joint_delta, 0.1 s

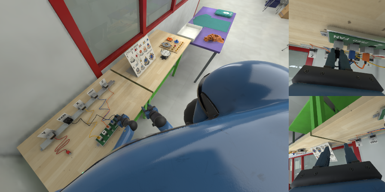R joints -8 -40 128 -12 -34 15, 370 -200 144, 82 0 -57, 0 100 0, 46. L joints -52 -4 87 -56 -78 91, 439 48 55, 73 39 -56, -47 88 -1, 16. Torso joints 807. Base. Camera 89 -32 867, 45 -25 -86, -48 -88 0

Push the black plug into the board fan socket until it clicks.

R500500501500500500500 L501499499502502500515 B500500500
